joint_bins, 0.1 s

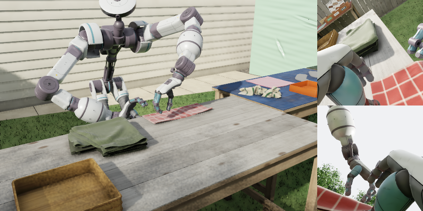R joints 84 49 -106 110 -88 -84 131, 667 -103 820, 95 31 -6, 6 2 100, 68, tips 21 13 153, 30 102 155, 6 102 155. L joints 141 17 -135 80 -13 33 107, 810 -61 873, 1 -6 -100, -10 99 -6, 42, tips 21 -27 153, 30 -90 154, 6 -89 155. Torso joints 370. Base. Camera 2004 -803 1383, -81 48 -33, 52 86 -2

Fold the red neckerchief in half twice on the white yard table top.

128 128 128 129 128 128 128 147 128 128 128 128 128 128 128 128 128 126 125 130 124 123 133 131 90 128 128 128 128 128 128 128 128 128 127 128 128 128
